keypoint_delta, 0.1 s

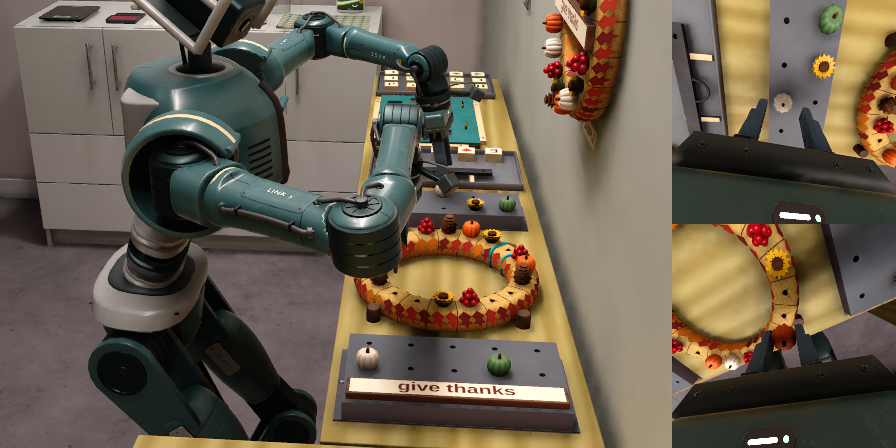R 98 649 1283, 0 100 0, -33 0 -94, 30. L 219 667 1700, 20 98 -5, -25 0 -97, 46. Base. Camera 769, 0 43 90, 100 0 0

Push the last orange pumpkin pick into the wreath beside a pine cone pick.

R500527500490500472510500528 L501522499499500500499500501 B500500500
